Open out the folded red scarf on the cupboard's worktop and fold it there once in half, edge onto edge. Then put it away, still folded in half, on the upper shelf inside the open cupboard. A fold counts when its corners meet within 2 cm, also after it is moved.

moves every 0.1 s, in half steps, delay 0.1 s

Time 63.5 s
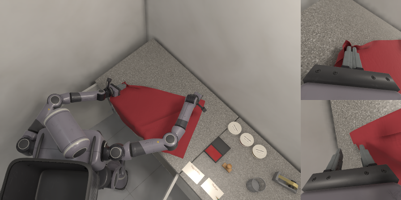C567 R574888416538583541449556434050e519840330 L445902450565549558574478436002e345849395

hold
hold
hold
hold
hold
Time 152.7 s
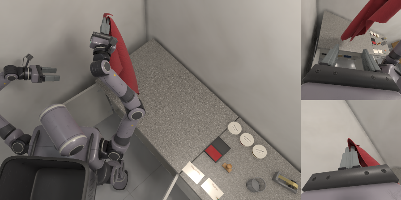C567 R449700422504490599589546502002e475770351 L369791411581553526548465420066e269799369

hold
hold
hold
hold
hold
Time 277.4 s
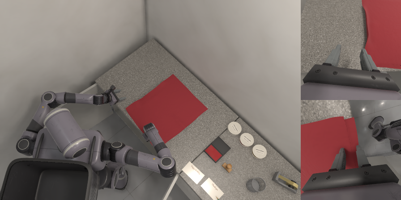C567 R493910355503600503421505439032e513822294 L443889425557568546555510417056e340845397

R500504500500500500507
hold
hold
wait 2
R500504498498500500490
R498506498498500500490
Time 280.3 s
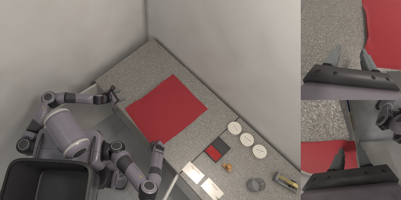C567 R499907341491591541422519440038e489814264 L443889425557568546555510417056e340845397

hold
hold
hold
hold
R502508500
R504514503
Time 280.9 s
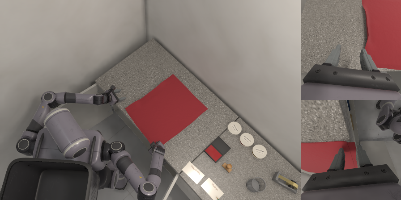C567 R499907341490591541423519439038e488815262 L443889425557568546555510417056e340845397

R504512503
hold
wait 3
R500502500
hold
R500502500
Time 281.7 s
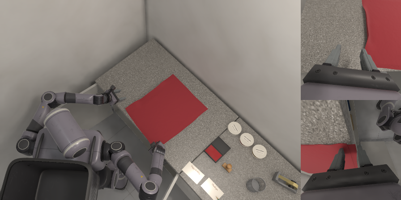C567 R499910341491591541423519439038e490816264 L443889425557568546555510417056e340845397

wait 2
R498502498500500500492
R496502497
R496502497500500500487
R497500495
R495502495500500502493
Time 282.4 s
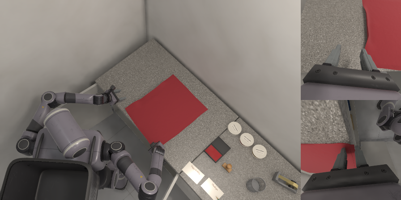C567 R499909341491591541423520439026e489815263 L443889425557568546555510417056e340845397

R495502495
R495502495500500500497
R495502495
hold
hold
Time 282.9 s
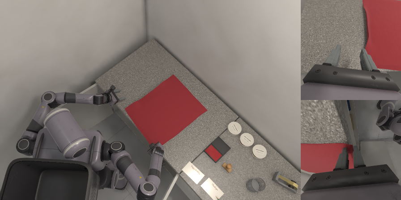C567 R498909340491590542423520439018e488815262 L443889425557568546555510417056e340845397

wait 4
R497478514490500500505
R493460529480502496500
R484466544472502495500
R476482553469502494507
R468494563469502492500
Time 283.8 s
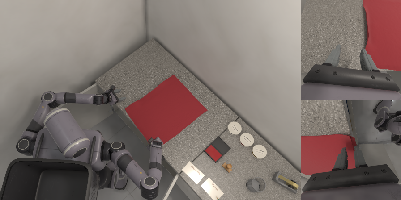C567 R495903347493596527423512437024e498809276 L443889425557568546555510417056e340845397

R457496569473504491500
R450496574479506490500
R447496576485506493500
R450498574489506494500
R451498570491506496500
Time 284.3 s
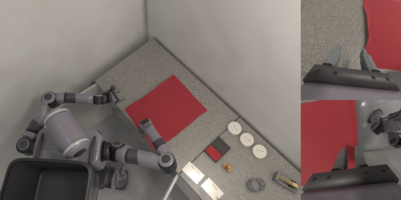C567 R482901366500600506421504438024e518828307 L443889425557568546555510417056e340845397

R446500571494506497500
R444502573
R442508571500504500500
R443514569500504500500e459590600
R448518560e462550585
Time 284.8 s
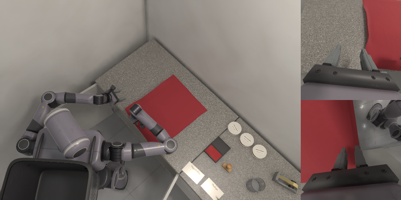C567 R468902385501600501418502442024e515864336 L443889425557568546555510417056e340845397

R458516549500502498500e470522566
R472512531e480508541 L500500500
R487504514
hold
hold
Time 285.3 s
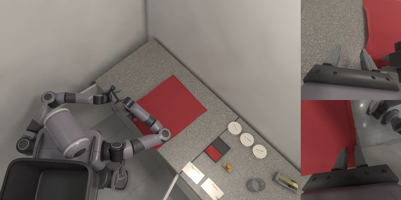C567 R460905394503600501417503444024e510867346 L443889425557568546555510417056e340845397

hold
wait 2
R502502498
hold
hold
R500502502
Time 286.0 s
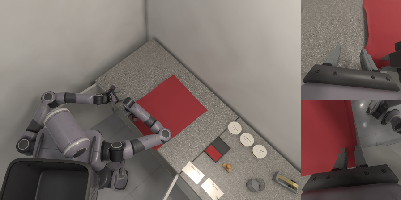C567 R460905394502600501418503444024e510867345 L443889425557568546555510417056e340845397

R493514505502500500500
R486524508
R489518506502500500500
hold
hold
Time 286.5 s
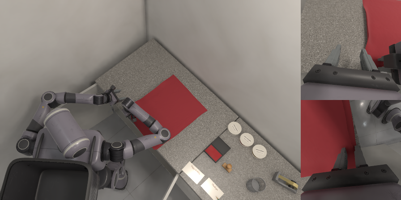C567 R458909396502600503418503444024e509869346 L443889425557568546555510417056e340845397

hold
hold
R500504500
R500506500
R500508500
R498510500
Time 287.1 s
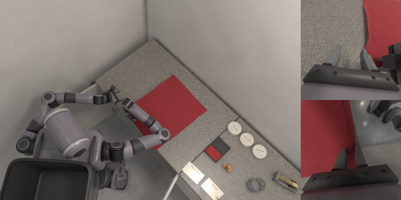C567 R458910396502600503418503444024e509869346 L443889425557568546555510417056e340845397

R498510498
hold
hold
R498510498498500500490
R496510497500500498490
R495508495500500498490
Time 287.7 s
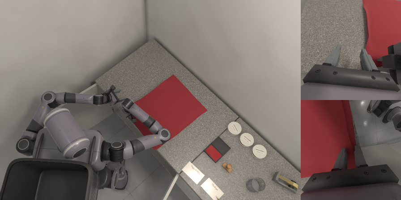C567 R458910396503600503417504444024e509869346 L443889425557568546555510417056e340845397

R495508495
hold
hold
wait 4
R510468502502492498504
R524432511505484497508e516456503
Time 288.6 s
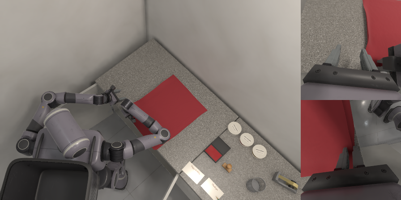C567 R458907395504600505419506442014e509869346 L443889425557568546555510417056e340845397

R553428524510470492500e524442490 L501500496
R575446536512458488503 L503502494
R584464542515452486500
R583474546515452482504 L503504496
R580484549514452480500 L501502494
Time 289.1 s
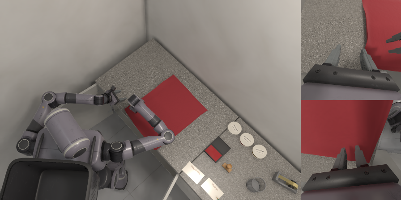C567 R475894403510598518442520421030e515858341 L443889424557568546555510417056e340846397

R579490555512452478504 L503502492
R576496561511452474500 L506504491498500500500
R571498566510454469505 L506506489
R566502571508456469500 L506506487
R565502577508458467504 L507506485498500500497
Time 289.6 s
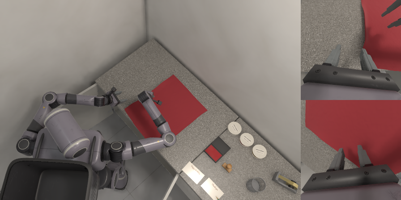C567 R496892419522591534487538408039e517855337 L444890422557568546556509417056e341846396

R565502579506458465500 L509508483498498500500
R562502581505458462505 L510508481496498497500
R562502583503460462500 L510510477496498497500
R562504585501462462504 L511510476496498499500
R563504587497464461500 L513512472496498499500
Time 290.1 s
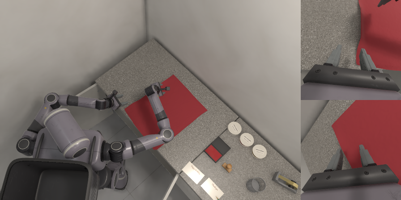C567 R514892440536580548534537414052e514858344 L447892417557569545557506418053e343848396

R563508589495464460500 L516514468496496497500
R561514588491466462500 L519516465496496497500
R558520584488470463504 L519518461496498499497
R547522574490476468500 L519516465496498499500
R535518561491482474500 L516512468496498499500
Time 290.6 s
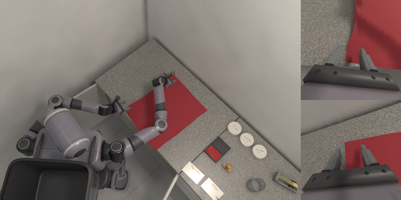C567 R531895463547569554567512427056e505860359 L451896408557569544559503419050e348851394

R518510536495490485500 L510508481
R504504513499496494500
hold
hold
hold
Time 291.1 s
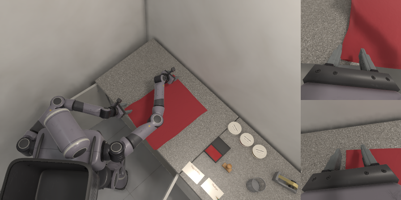C567 R535897469551566555572502431056e499860367 L453898404557570543560501420050e351853392

hold
R496500501
hold
hold
hold
R464496475490504508497 L498500500
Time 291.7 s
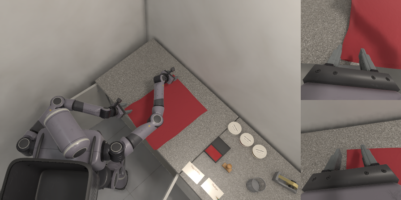C567 R534897469551566555572502431056e499860367 L453898404557570543560501420050e351853392

R430492449481506517500e522488480 L496502499
R418490436476506518500e522486480 L496502499500498498500
R419494434476506520500e517488485 L496502501
R417498434476508520500
R417496434478508520496 L498500502
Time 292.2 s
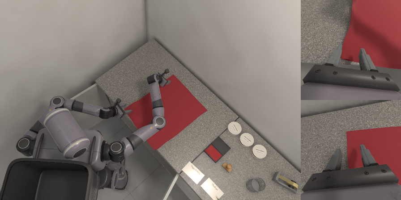C567 R516896456542581540569501427053e504858362 L452898405557569544560501420050e350853393

R416498436480506521500 L496500499
R419500434480504521500 L496502499
R417502434480504519500 L496502501498500500500
R417502434482504519497
R417504434482504519500 L498502502
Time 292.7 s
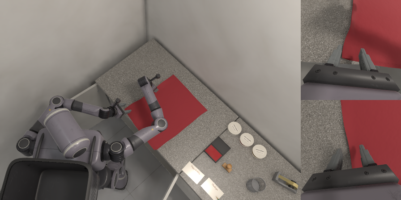C567 R496895440529592525565500424049e505858360 L451898405557569544560501420050e349853393

R419508434482504519500 L498502502
R420510437485506518500 L496502501500498500500
R423514441485506516500 L494502501
R436522452487504514500 L494502501
R452528465492504511497 L494504501
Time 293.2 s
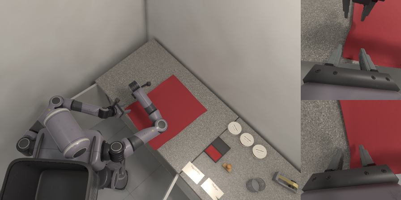C567 R474898424514598511562500422046e505861359 L450899405557569544561500421050e348854393

R473520479
hold
hold
hold
hold
hold
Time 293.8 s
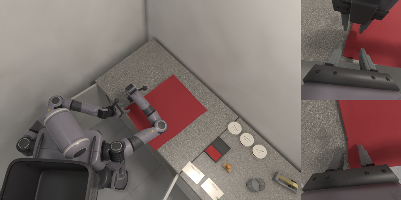C567 R468902419510599507561500421043e504864358 L450899405557570544561500421050e348854393

hold
hold
R502500500
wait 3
R498514500498502502500
R496530497
R496534497500502502500
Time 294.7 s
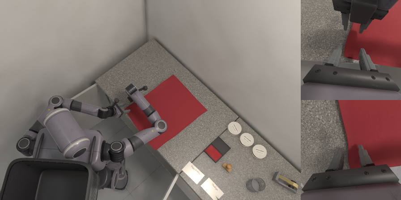C567 R468903419509599507560500420043e504864358 L450899405557570544561500421050e348854393

R497528495500502502489
R500514498
R502504498500502500479
R502500498
R503500496500500500490
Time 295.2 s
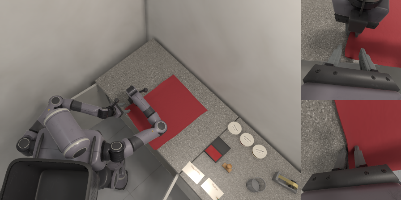C567 R467909418508599506559500419022e504866357 L450899405557570544561500421050e348854393

hold
R500500498
R500500498500500500495
hold
hold
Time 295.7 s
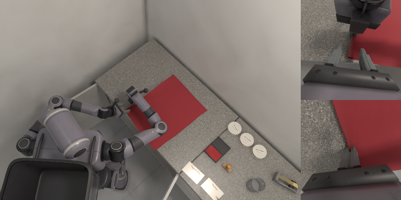C567 R468909418508599506559500419004e505866356 L450899405557570544561500421050e348854393

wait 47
R500500498500500500495
hold
hold
hold
hold
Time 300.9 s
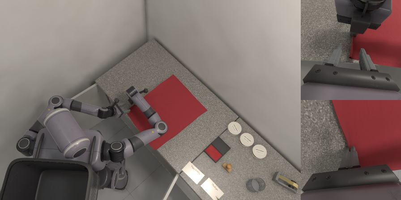C567 R468909417508599506559500419002e505866356 L450899405557570544561500421050e348854393

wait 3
L501516504500504498493
L503534507500506498488
R500500502 L503538507498506500500
L503530505500506500476e500508498
R500500500 L502518502500504500500
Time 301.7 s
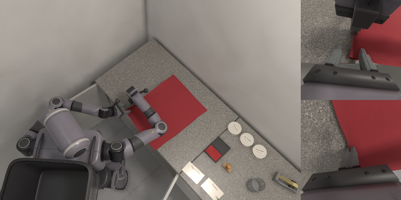C567 R468909417508599506559500419002e505866356 L450906406559569541558499418048e347857393

L502506498500502500481
hold
L502500498
L500500498500500500493
hold
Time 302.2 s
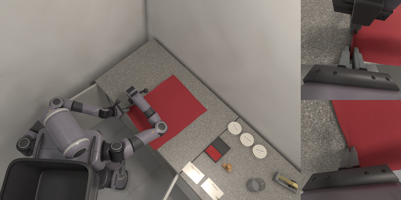C567 R468909417508599506559500419002e505866356 L451907406560569540556500417004e347857393

L500500500
L502500500500500500495
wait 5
R500500500500500500513
hold
hold
hold
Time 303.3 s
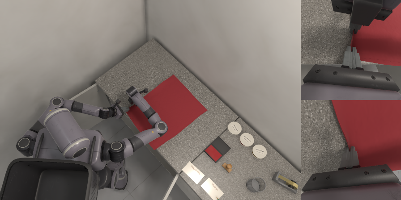C567 R468909417508599506559500419002e505866356 L451907406560569540556500417002e348857393

hold
hold
hold
hold
R512500510500500498500
R533498528503498494500
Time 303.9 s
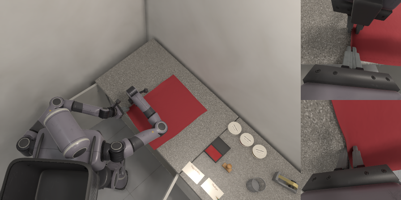C567 R468909417509599506559500419015e505866356 L451907406560569540556500417002e348857393

R549498542505498493500
R553498544507498493500
R555496545508498491500
R555496545508498489500
R553498542508496487500
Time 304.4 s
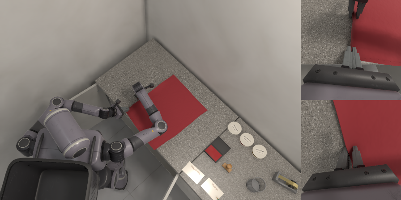C567 R482908429516598512560500420015e505864358 L451907406560569540556500417002e348857393

R553500542510496488500
R555498545510498488500
R557498545510500488500
R555498545511498486500
R555498543513498486500
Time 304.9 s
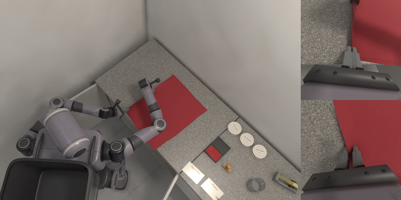C567 R497907440526594520562500421015e503863360 L451907406560569540556500417002e348857393

R555498543513498486500
R555498543513496486500
R555498545513496484500
R557498545513496484500
R543498534510496488500
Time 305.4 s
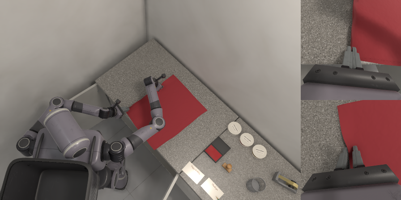C567 R512906452538587531564499423015e501862363 L451907406560569540556500417002e348857393

R521498516
R504500503502500498500
R500500500
hold
hold
R515500509505500495500
